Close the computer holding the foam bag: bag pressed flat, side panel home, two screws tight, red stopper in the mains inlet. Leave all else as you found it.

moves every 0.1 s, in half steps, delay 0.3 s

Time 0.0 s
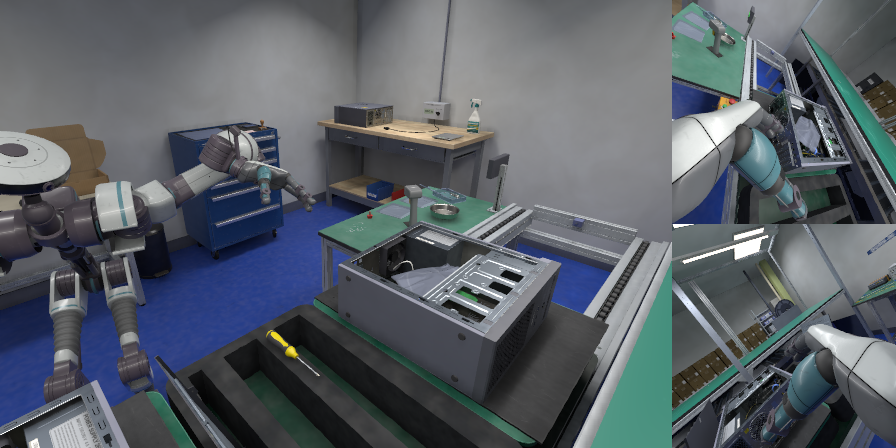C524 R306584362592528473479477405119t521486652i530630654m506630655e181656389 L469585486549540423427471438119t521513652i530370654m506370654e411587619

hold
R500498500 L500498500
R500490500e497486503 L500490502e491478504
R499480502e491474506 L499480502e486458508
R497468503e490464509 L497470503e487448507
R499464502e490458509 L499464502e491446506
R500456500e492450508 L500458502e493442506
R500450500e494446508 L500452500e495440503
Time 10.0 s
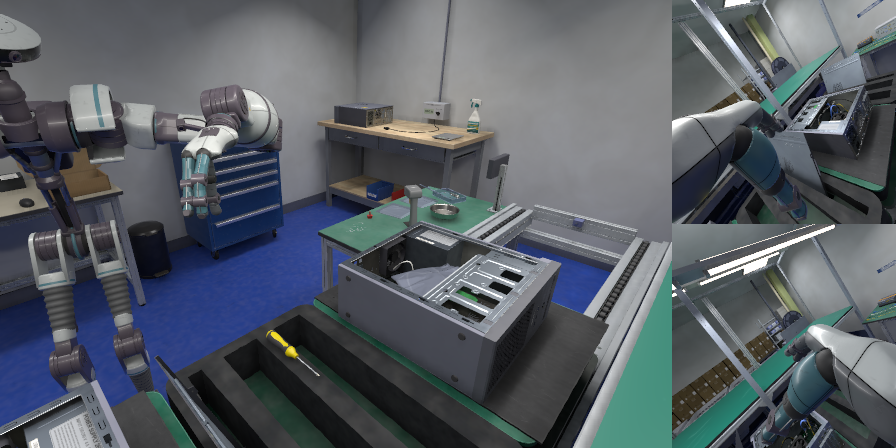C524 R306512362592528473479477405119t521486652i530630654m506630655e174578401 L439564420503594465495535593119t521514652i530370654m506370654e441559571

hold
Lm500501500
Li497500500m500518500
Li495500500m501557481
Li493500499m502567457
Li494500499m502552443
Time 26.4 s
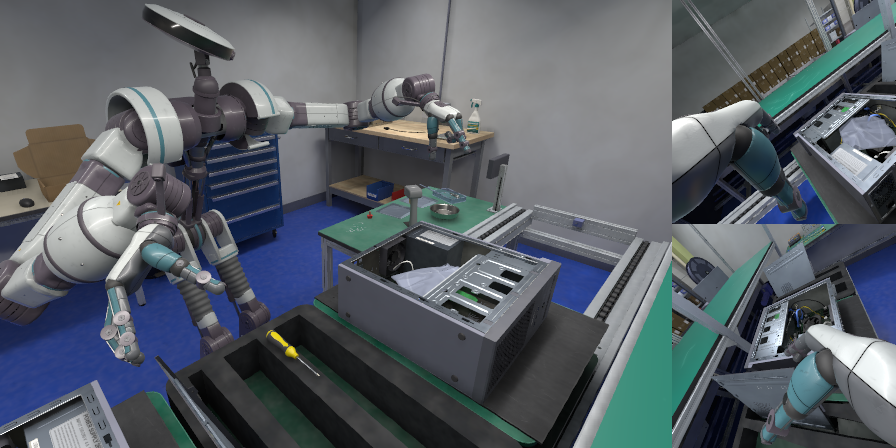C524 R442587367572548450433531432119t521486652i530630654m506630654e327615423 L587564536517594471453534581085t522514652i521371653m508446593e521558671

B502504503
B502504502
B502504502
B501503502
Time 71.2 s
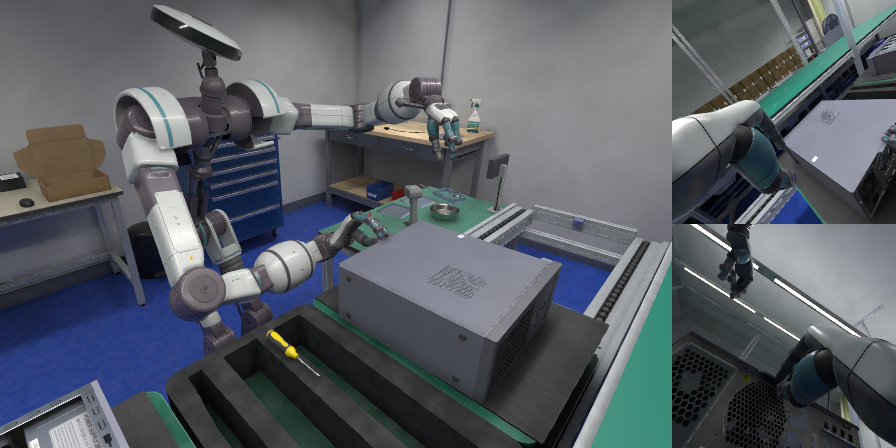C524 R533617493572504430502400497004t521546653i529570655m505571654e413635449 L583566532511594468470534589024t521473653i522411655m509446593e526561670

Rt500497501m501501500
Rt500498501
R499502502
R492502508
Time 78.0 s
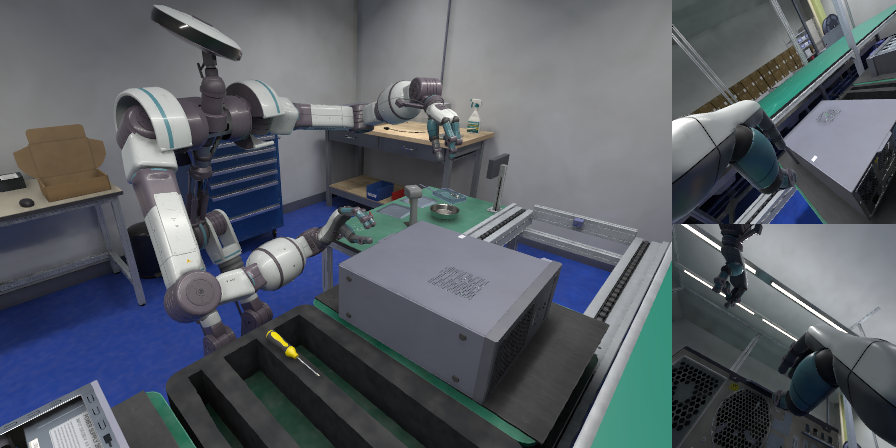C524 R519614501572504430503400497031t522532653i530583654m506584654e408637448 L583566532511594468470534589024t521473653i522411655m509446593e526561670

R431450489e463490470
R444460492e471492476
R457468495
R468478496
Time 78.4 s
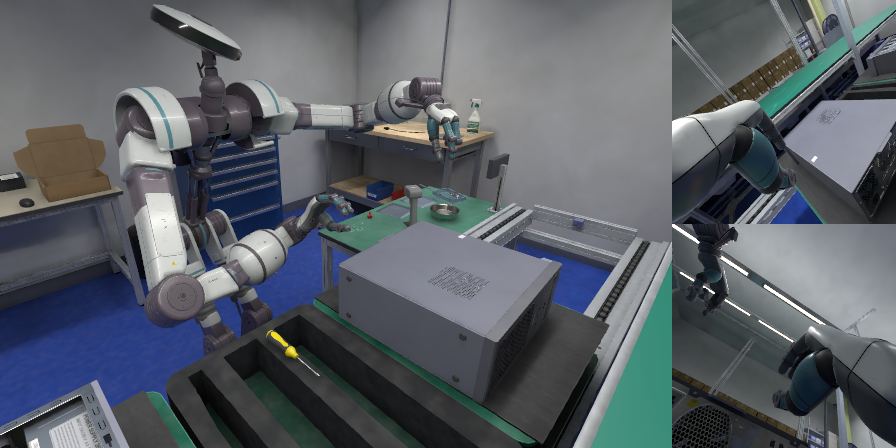C524 R502602498572505431503400496031t522532653i530583654m506584654e399635441 L583566532511594468470534589024t521473653i522411655m509446593e526561670

R481486497
hold
R500498500
hold
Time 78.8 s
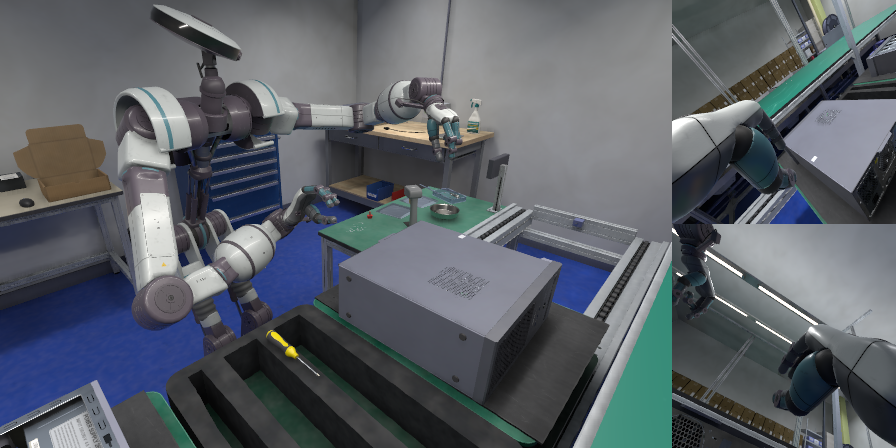C524 R496598498572505431503400497031t522532653i530583654m506584654e395634439 L583566532511594468470534589024t521473653i522411655m509446593e526561670

hold
Rt500499501i500503501m500499500
Rt499489502i498514503m500491495
Rt499473502i495530502m501474473
Rt501465500i494535499m502472453
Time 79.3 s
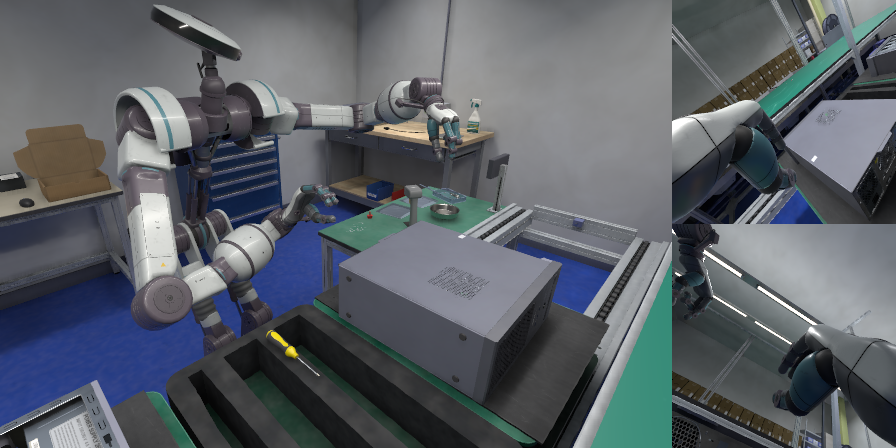C524 R496598498572504430503400497031t522532653i530583654m506584654e395634439 L583566532511594468470534589024t521473653i522411655m509446593e526561670

Rt501466497i493531495m502483450
Rt501478496i496518496m501496472
Rm500498488
Rm500500494
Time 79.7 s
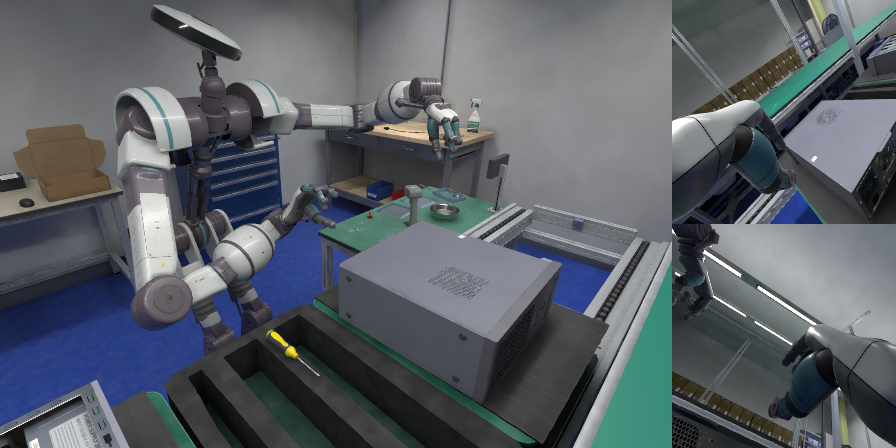C524 R496598498572504430503400497063t521503655i525617656m508556617e395634439 L583566532511594468470534589024t521473653i522411655m509446593e526561670

hold
hold
hold
R494498477507502496500t500504501i500499500e478508502
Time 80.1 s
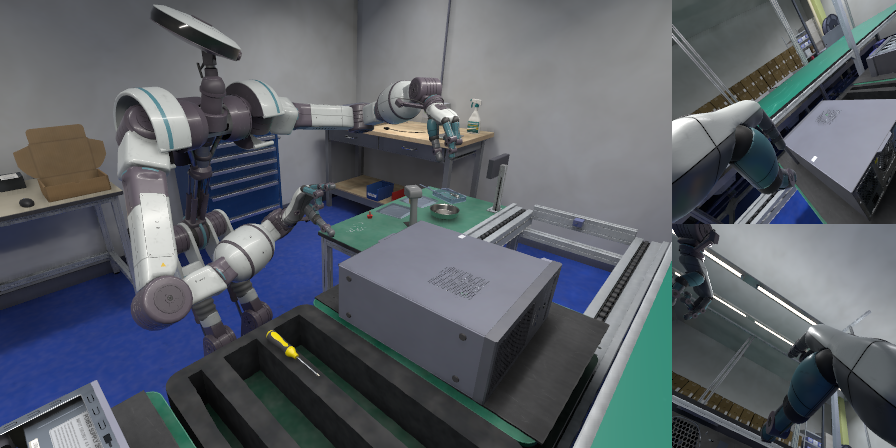C524 R496598498572504430503400497085t522487652i522630653m508554595e395634439 L583566532511594468470534589024t521473653i522411655m509446593e526561670

R489496449514504492500t500510501i500496501e453516504
R484494422522506490500t500513502i500493502
R482492406528506487500t499513501i499491502e440508493
R481490395529508486500t499512500i499490501e435508496
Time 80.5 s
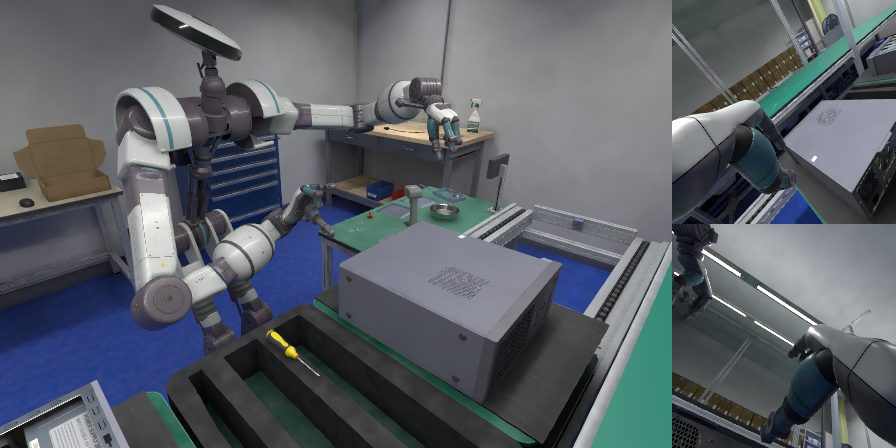C524 R496597494571505430501400493083t522488652i522628653m508555594e391636439 L583566532511594468470534589024t521473653i522411655m509446593e526561670

R479492396529508486500t500511500i500489500e439506495
R479490396529508486500t500511500i500491500e439510503
R479492396531510486500t500510500i500491500e445506504
R479492394531510486500t500511500i500491500e456492491
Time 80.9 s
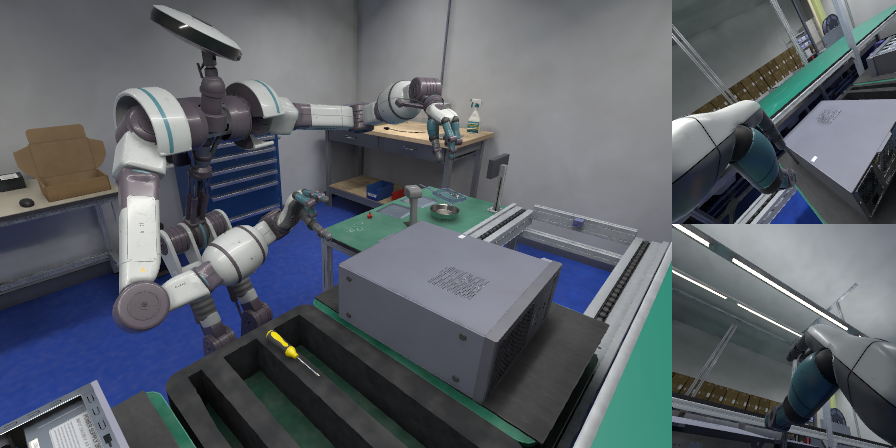C524 R492596474569513428491404474060t521505653i521617655m508555594e378637437 L583566532511594468470534589024t521473653i522411655m509446593e526561670

R479490394531510484500t500510500i500491500e464482480
R479494394531510486500t500509500i500491500e465482478
R479490394531510486500t500508500i500490500e469480477
R479492394531510486500t500501500i500489500e467478477
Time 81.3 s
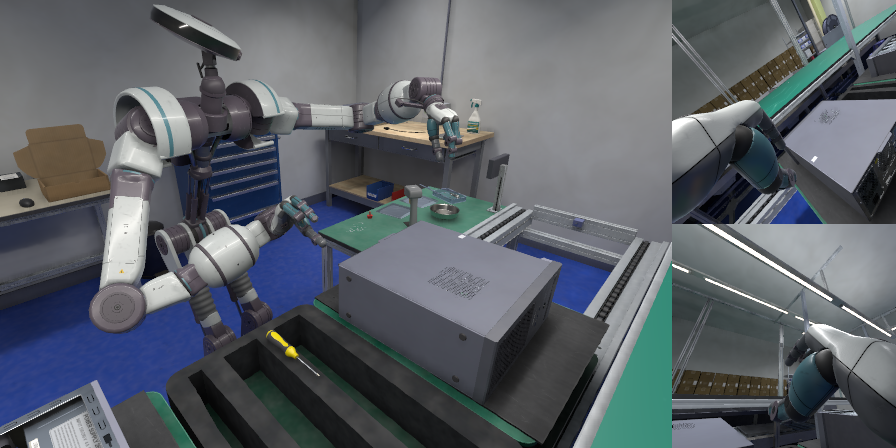C524 R487595452566522429480414454042t521518653i521605655m508555593e367635435 L583566532511594467470534589024t521473653i522411655m509446593e526561670

R479492394529508486500t500502500i500494500e468478479
R479490394529508486500t500502500i500494500e470478479
R479492394531510486500t501504499i501494499m500500499e473478482
R479490394531510486500t500500499i500497500e475478484
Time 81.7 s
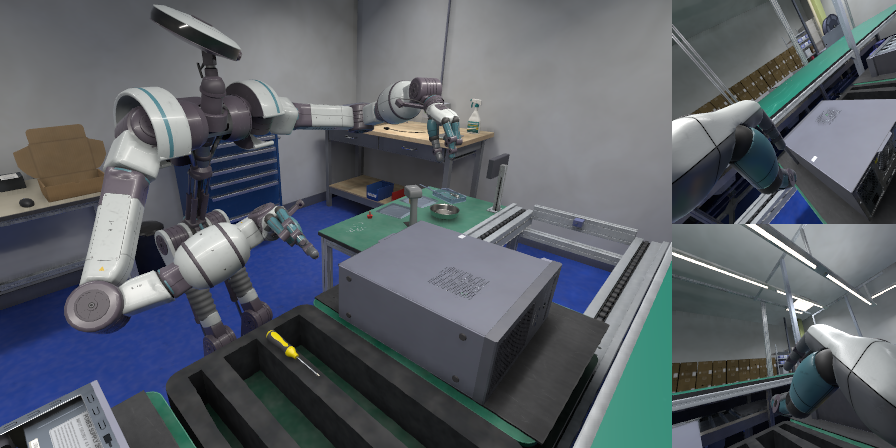C524 R483593430565531431468429437029t521525653i522593655m508555593e360630430 L583566532511594468470534589024t521473653i522411655m509446593e526561670

R478490392532510488500t500501500i500499500e475478484
R478494392532508488500e478482485
R478490392531508486500m500500501e480482487
R477494394531508486500e483484490
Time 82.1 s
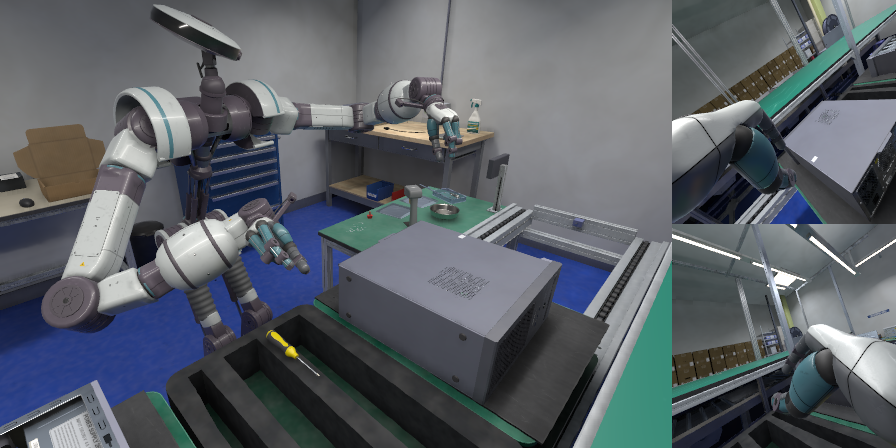C524 R479592408565539435458448426024t522527653i522588655m508555592e354626427 L583566532511594468470534589024t521473653i522411655m509446593e526561670

R476492392531510486500e489484488
R478492392529510486500e495484489
R479492396530508488500e499486490
R481492410526506489500e504490491
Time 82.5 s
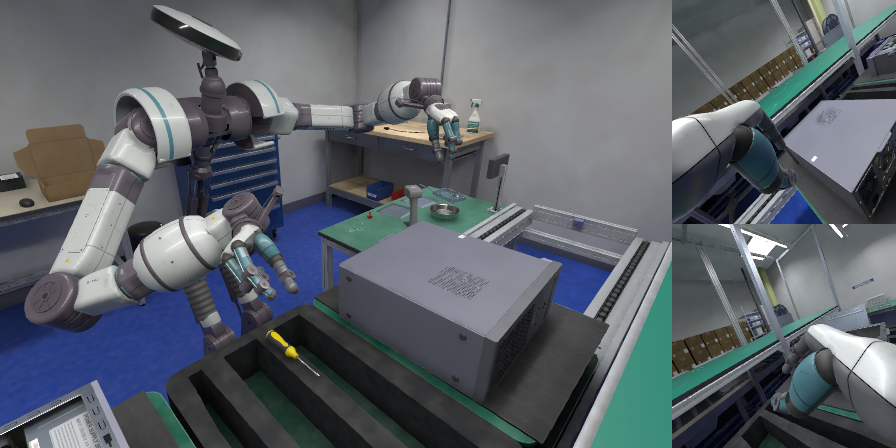C524 R474591385567547442449471419024t522528653i522589655m508554593e349622424 L583566532511594468470534589024t521473653i522411655m509446593e526561670

R485496427520506491500e506492492
R488498447515506494500
R492496463511504495500
R497500482
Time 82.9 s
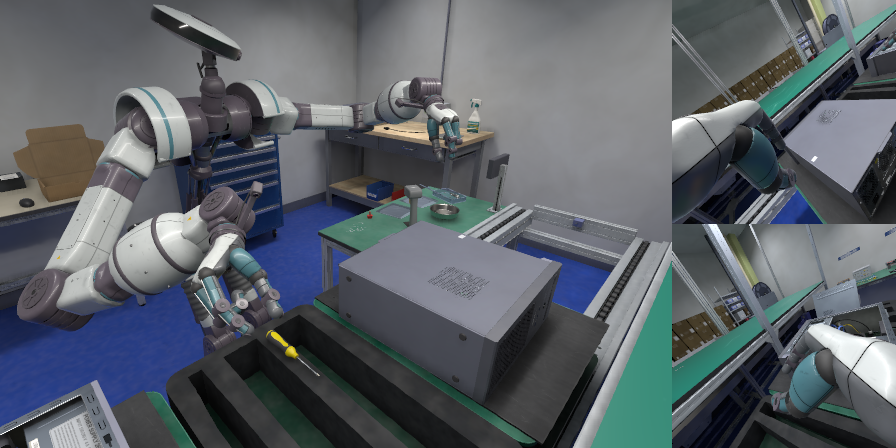C524 R470589365568552448443493418024t522528653i522589655m508554593e349620422 L583566532511594468470534589024t521473653i522411655m509446593e526561670

hold
hold
hold
R500500500 B499501500
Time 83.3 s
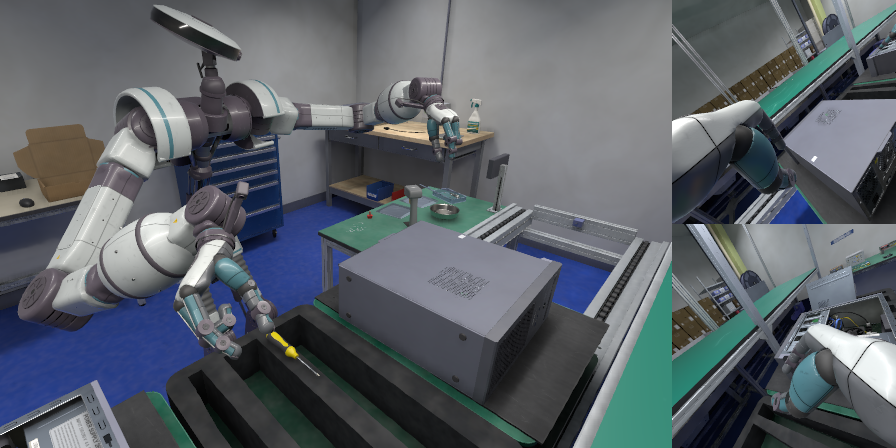C524 R469589359569553450442500419024t522528653i522589655m508554593e350619422 L583566532511594468470534589024t521473653i522411655m509446593e526561670

B496504499
B492508498
B488512496
B484516495
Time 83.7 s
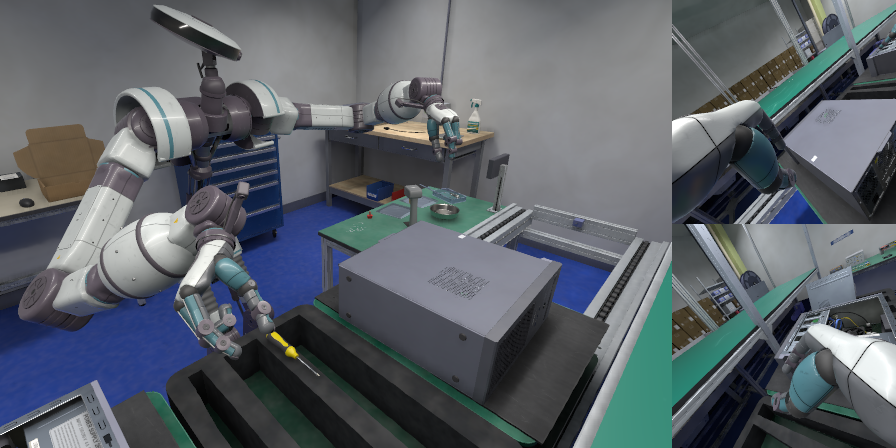C524 R469589359568553450441500419024t522528653i522589655m508554593e350619423 L583566532511594468470534589024t521473653i522411655m509446593e526561671

B480520495
B477524494
B474527493
B471530491
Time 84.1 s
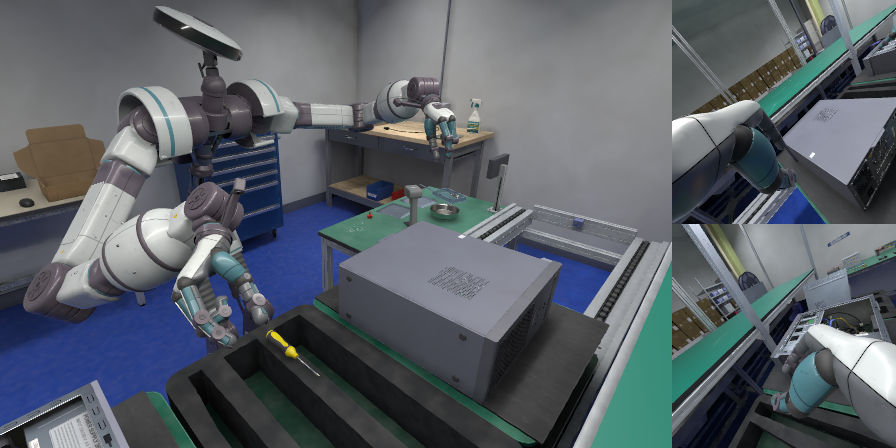C524 R464589369568553449440500420024t522528653i522589655m508554593e347619432 L581566540511594468471534589024t521473653i522411655m509446593e526561678

B468532491
B466535490
B464537490
B463538489
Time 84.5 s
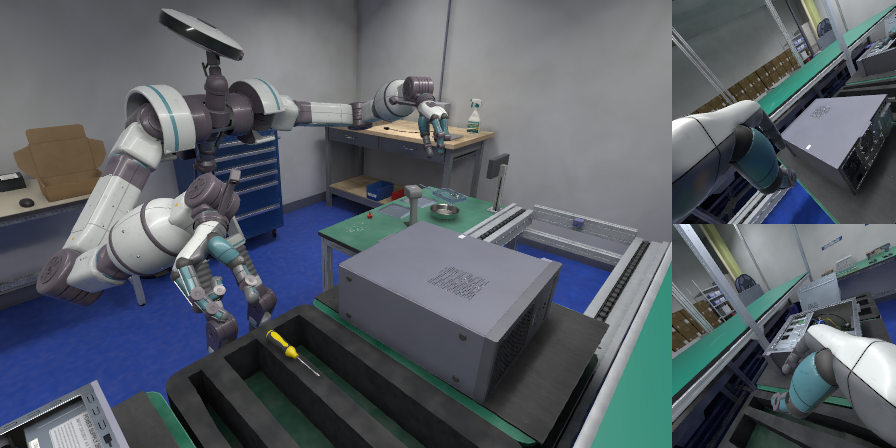C524 R458589383567553448438500421024t522528653i522589655m508554593e341619450 L578566551510594467473534590024t521473653i522411655m509446593e526561691

B462539489
B461540489
B461540489
B462539489
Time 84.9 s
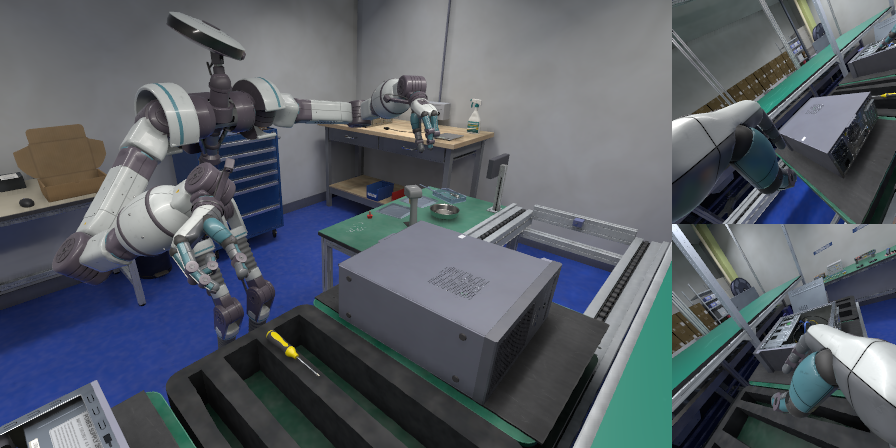C524 R449589403565553446436499423024t522528653i522589655m508554593e334619474 L574566567509594467476534591024t521473653i522411655m509446593e527561709

B462538489
B463537490
B465536490
B468534491
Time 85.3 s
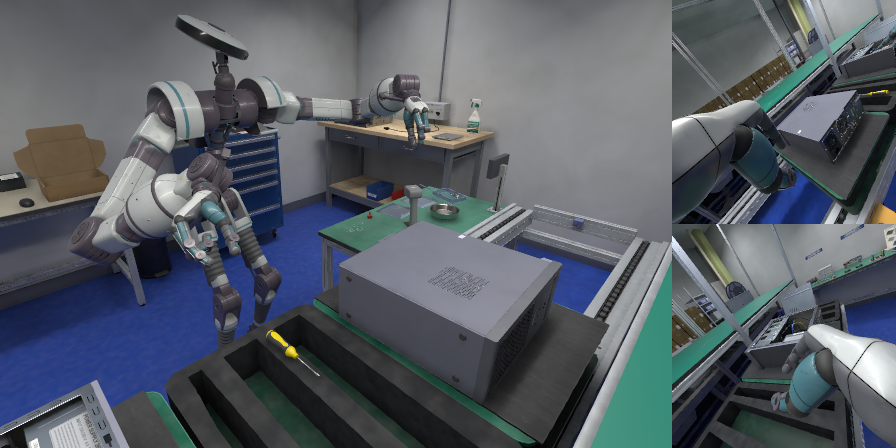C524 R440589424563553443434499425024t522528653i522589655m508554593e328619498 L571566585508594467479534592024t521473653i522411655m509446593e528561728

B470531491
B473528492
B476525493
B479521494
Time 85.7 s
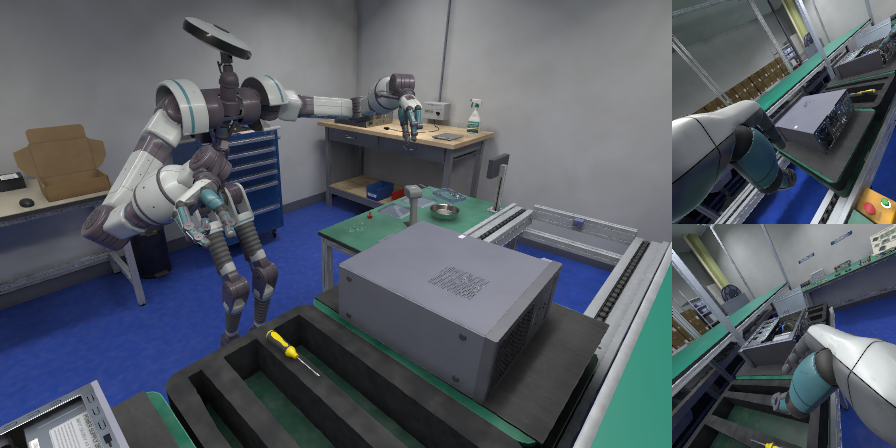C524 R433589443562553442432499427024t522528653i522589655m508554593e324619520 L568566600507594466481534592024t521473653i522411655m509446593e530561744

B482517495
B486513496
B491510497
B495506499
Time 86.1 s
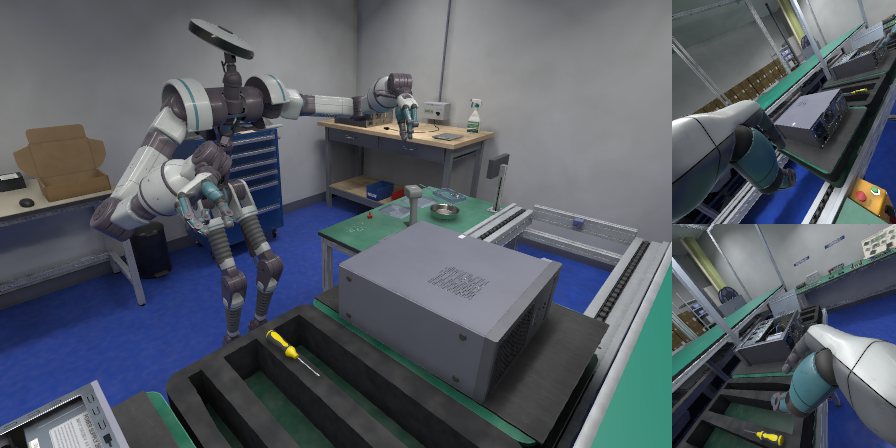C524 R429589455560553440430499428024t522528653i522589655m508554593e321619534 L567566609506594466483534592024t521473653i522411655m509446593e531561754

hold
hold
hold
hold
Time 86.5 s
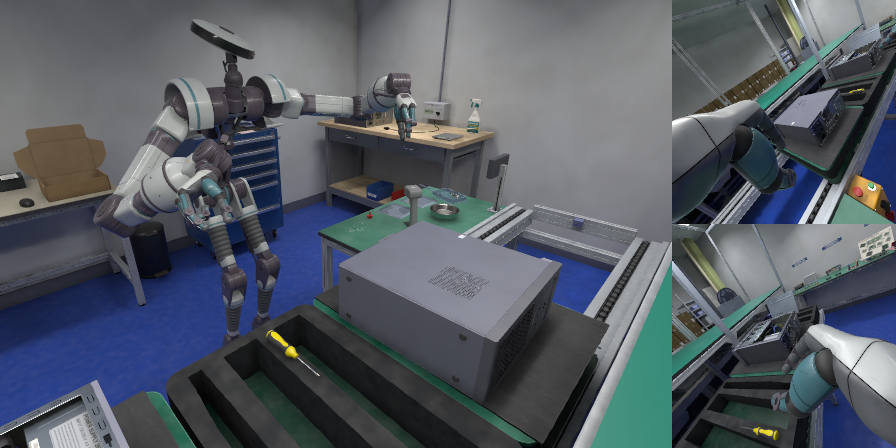C524 R428589459560553440430499429024t522528653i522589655m508554593e320619538 L567566612506594466483534592024t521473653i522411655m509446593e532561757

hold
hold
hold
hold
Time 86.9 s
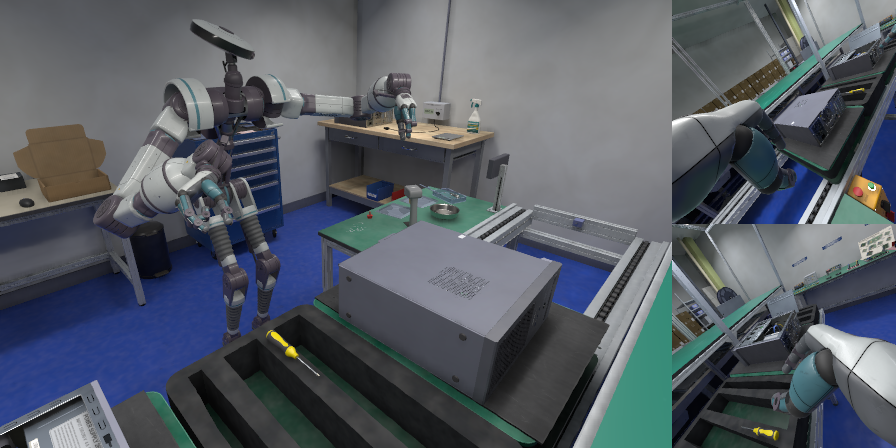C524 R428589458560553440430500429024t522528653i522589655m508554593e320619538 L567566612506594466483534593024t521473653i522411655m509446593e532561757

hold
R505514497500500498500 L493508506504504493500
R514528492498500499500 L485516514509508485500
R521544486497500497500 L477526522513510480500
R525552483495500495500e508522516 L470532526516512475500
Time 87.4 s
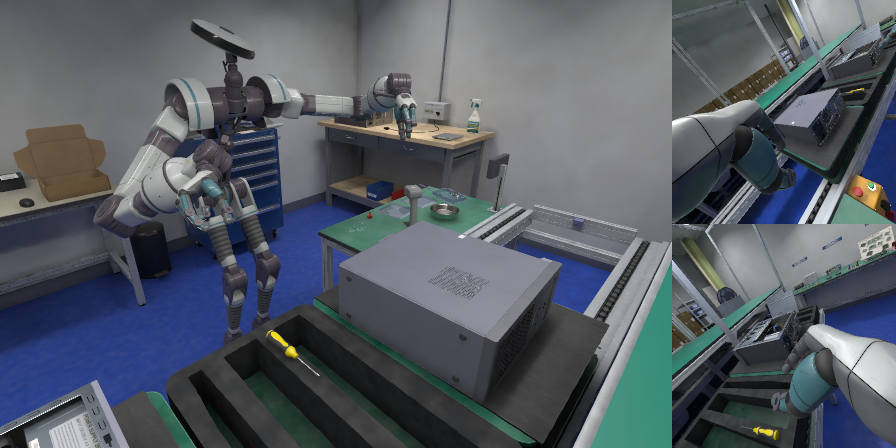C524 R428589458560553440430500429024t522528653i522589655m508554593e320620539 L567566612506594467484534593024t521473653i522411655m509446593e531561757

R527560483495502495500e509524518 L468536529518514473500
R528562482495502495500e513524517 L468536529517516471500
R528558480495500495500 L468536529517516471500
R528560482495500495500 L469538531518516473500
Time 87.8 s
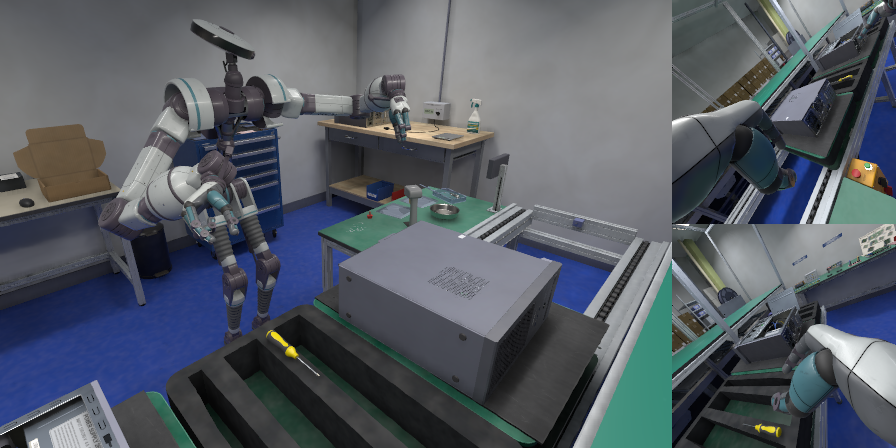C524 R433599455562550439430499429024t521528653i522589655m508554593e323624542 L562572617520595475496526596024t521473653i522411655m509446593e529559762

R528558482494500493500 L469536531518516473500
R527560483495500495500e519522516 L469538531518514473500
R527560483495502495500e520518513 L468538529518514473500
R527560483497502495500e522520515 L466538529518516473500
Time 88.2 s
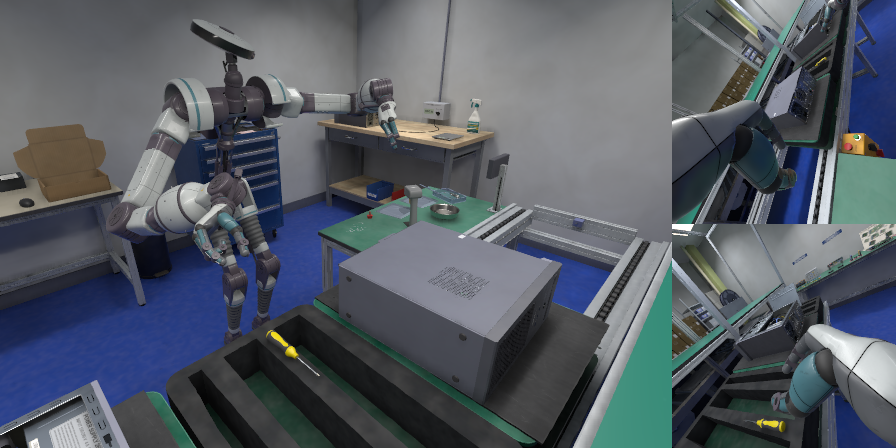C524 R439611451563546437429499429024t521528653i522589655m508554593e327630546 L556580624537591484512513598024t521473653i522411655m509446593e526557767

R528560482497500495500e525522516 L469538531518516473500
R528560482495500495500e527520516 L469540533518514473500
R528558482494500493500e529518515 L469540533518514473500
R527556483494500493500e529518515 L469538531518514473500
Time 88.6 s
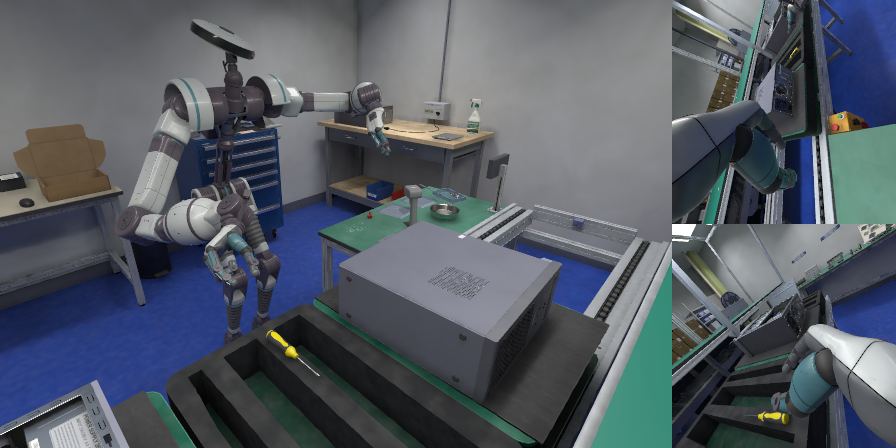C524 R445623447564541435429500430024t521528653i522589655m508554593e331634549 L550588630554583490524496597024t521473653i522411655m509446593e523555772

R523552486e528516511 L475534525515512478500
R520540489497502497500e523512509 L482526519511510481500
R514528490 L485520514509508487500
R509520494498500499500 L487514512508506492500
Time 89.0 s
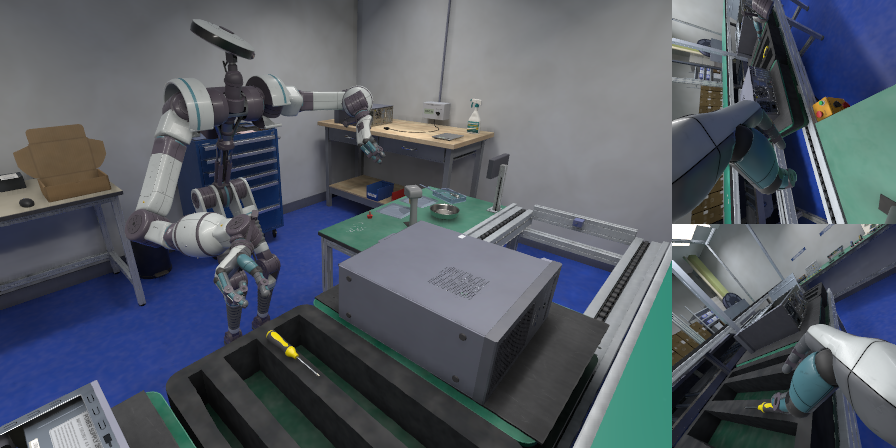C524 R451636443566536434429500429024t521528653i522589655m508554593e337638552 L544595637569572493531479593024t521473653i522411655m509446593e521553776

R503508497 L491506506503502495500
hold
L500500500500500500500
hold
